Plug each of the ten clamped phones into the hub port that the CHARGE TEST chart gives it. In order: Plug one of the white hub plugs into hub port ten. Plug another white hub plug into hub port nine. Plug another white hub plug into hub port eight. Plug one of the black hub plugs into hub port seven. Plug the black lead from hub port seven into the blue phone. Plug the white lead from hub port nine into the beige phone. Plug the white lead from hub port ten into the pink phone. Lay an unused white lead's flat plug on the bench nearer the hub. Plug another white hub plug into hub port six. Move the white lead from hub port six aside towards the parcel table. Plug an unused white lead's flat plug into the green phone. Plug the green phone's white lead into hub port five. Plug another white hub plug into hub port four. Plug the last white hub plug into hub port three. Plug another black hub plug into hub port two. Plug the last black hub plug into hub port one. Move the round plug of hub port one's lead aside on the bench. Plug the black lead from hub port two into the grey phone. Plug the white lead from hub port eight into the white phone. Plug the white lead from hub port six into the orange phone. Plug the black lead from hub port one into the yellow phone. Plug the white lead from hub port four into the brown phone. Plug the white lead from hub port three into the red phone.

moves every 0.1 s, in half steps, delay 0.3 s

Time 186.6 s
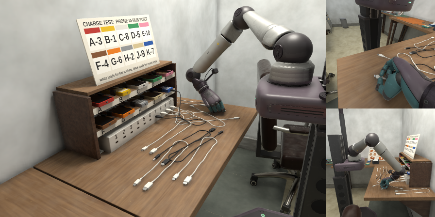C521 R569617532549587510519500402000t518535606i519557607m506544570r490540563l479540557e591508539

R458468489500486500500i500501500m500500502
Rm500500502
Rm500500502
hold
hold
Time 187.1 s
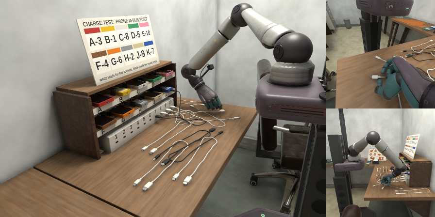C521 R563611531549586513525500403008t517530606i518564608m506543573r490540566l479539559e587505537

hold
hold
R501498497
hold
hold
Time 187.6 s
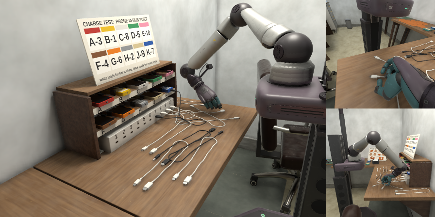C521 R563611531549586513525500403008t517530606i518564608m507543574r490540566l479539559e587505537

hold
hold
hold
hold
hold
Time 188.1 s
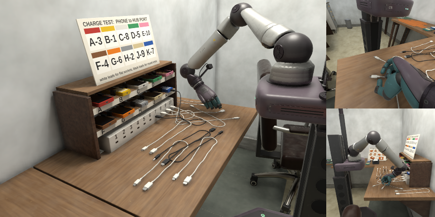C521 R563611531549586513525500403008t517530606i518564608m507543574r490540566l479539559e587505537

hold
hold
hold
hold
hold
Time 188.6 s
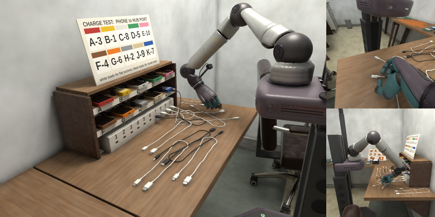C521 R563611531549586513525500403008t517530606i518564608m507543574r490540566l479539559e587505537

hold
R511504494511490503500t500502500i500498500
R521510489523480508500m500500499r500500499
R528514485529474511500t500501500i499500500m499500500r499500500
R531516485532472512500t500502499i500498499m500500499r500500499l500500499e505458484
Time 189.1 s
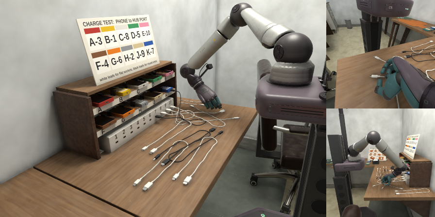C521 R564612531548586517528504404007t517531606i518563608m507543574r490540566l479539559e587504537

R526518493531472515500t500499500i500499500m500500501r500500501l501500500e499462482
R519520497528472514500t500501500i500497499m500500499r500500499l501500499e493468483
R509516500520482512500m500500498r500501498l500500498
R504512500510490506500t500500501i500500501m500500501r500501500l500500501
R502508499i500501501r500500501
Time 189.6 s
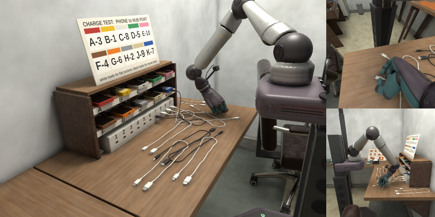C521 R568616530533583545545528415005t517532606i518561607m506543573r490540565l479539559e586495533

hold
hold
Rt500505500i500495500
hold
Ri500495500
Rt500499499i500499499
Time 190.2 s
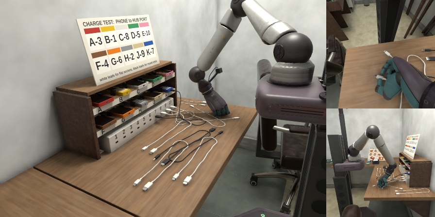C521 R568617530530582548547531417004t517533607i518560608m506543574r490540566l479539560e585495532

Rt500500498i500498498m500500498r500500498l500500498
Ri500499499m500500497r500500497
R502500499t500501499i500498499m500500497r500500497l500500497
Rm500500497r500500497
R502500499497500499500m500500497r500501498l501501498
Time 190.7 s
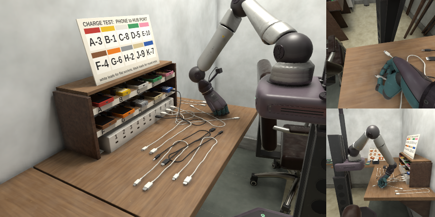C521 R568617530530582548547531417000t517535606i519557607m506543573r490540565l479539559e585495532

R501502502487500493500t500501500i500499500r500501498
R499504503477500487500l500501499
R497506504468500483500l500500499
R497508504464500481500m500500499
R499510503466500480500t500502500
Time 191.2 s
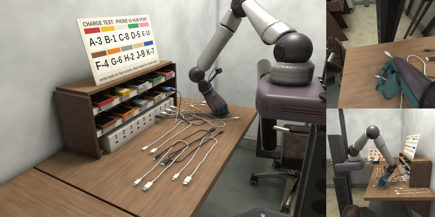C521 R568617530533584543548524416000t517535605i519556607m507543569r490541561l479540556e586497533

R501512502473500483500
R502512499
R504512498496500497500
hold
hold
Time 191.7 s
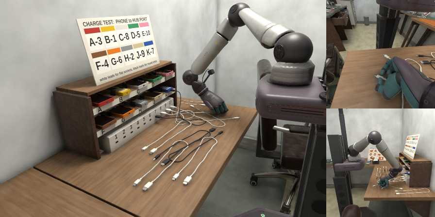C521 R568618530544587524549499413000t518534606i519556605m507543568r490541561l479540555e584507537

Rt500504498i500501503
Ri500500503
hold
R503508496501500502500
R504504498500500504500
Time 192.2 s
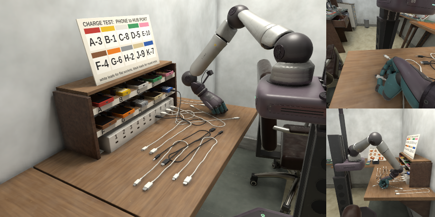C521 R568618530544587524549500413001t518533607i520554604m507543568r490541561l479540555e583507537

R503502496497504506500
R505502493496514509500
R508502489496528509500
R512502484496544509500
R512504480497554506500
